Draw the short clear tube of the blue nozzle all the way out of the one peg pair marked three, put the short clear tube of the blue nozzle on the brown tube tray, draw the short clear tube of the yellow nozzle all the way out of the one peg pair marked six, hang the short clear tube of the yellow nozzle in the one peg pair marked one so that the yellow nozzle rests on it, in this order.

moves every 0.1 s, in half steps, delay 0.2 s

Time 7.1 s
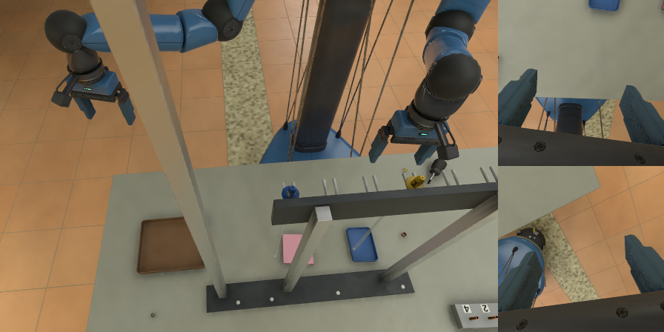C557 R419643382498600499401498517094e489600420 L588643351498600498400498504094e624608420

hold
R508494494
R521488486496498499493
R536478476493496499500
R551470465490494499495
R563462455486492501500
R573456447483492504493
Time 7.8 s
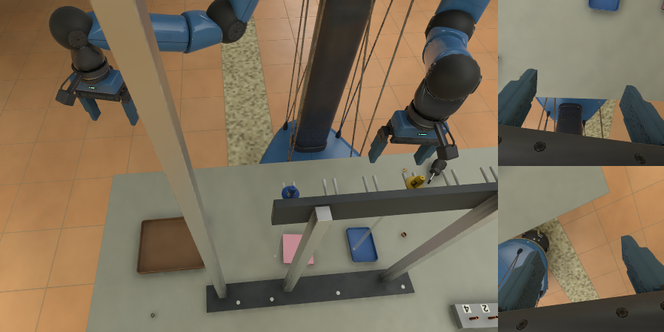C557 R428638376498600492401499513082e493602420 L588643351498600498400498504094e624608420

R578452444479492505500
R579452443478490507494
R579452443478490507500
R579450443478490504494
R579450443480490501500
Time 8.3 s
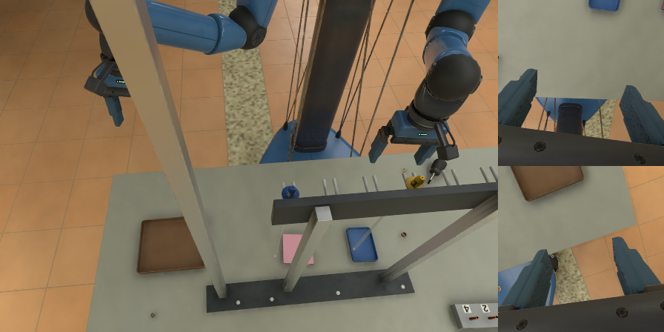C557 R450625360493596472400495505063e505607421 L588643351498600498400498504094e624608420

R581450441482490499494
R581452441482490499500
R581452441482490499494
R581450444483490498500
R581448444484490496494
